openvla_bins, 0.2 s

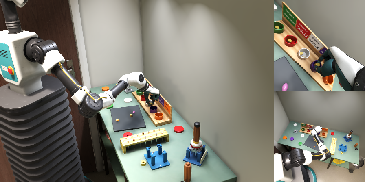R 87 73 1600, 5 89 46, 85 -28 45, 2, tips 16 33 124, 17 57 126, 6 45 63, -10 42 56, -22 42 51. Base. Camera 873, -6 -89 -46

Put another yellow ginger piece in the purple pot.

133 134 131 128 132 130 0 128 128 128 128 128 128 128 128 128 128 128 128 128 128 128 128 128 128
